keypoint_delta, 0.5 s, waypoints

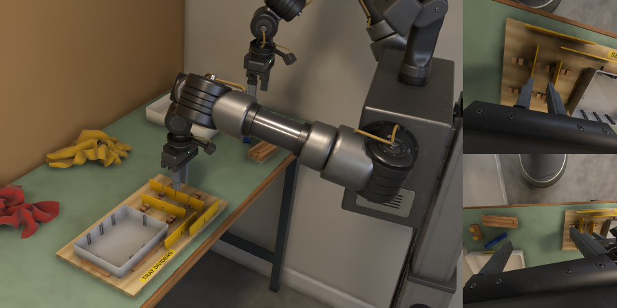R 117 682 1363, 0 100 0, -34 0 -94, 110. L -87 890 1216, 1 100 0, -50 0 -87, 26. Camera 990, 3 54 84, 100 -6 0

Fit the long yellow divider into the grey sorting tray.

R500500500 L501518522498500502499500502
